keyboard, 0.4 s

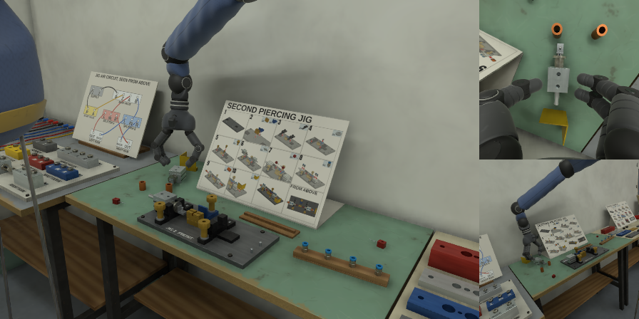R -197 461 1236, -4 98 -18, -98 0 21, 58, tips 0 -41 167, 15 40 168, -15 40 168. Base. Camera 521, 1 34 94, 100 -2 0

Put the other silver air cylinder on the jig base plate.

> d1 f33 x17 thumb 0 10 -3 index 0 -7 -1 middle 0 -7 -1
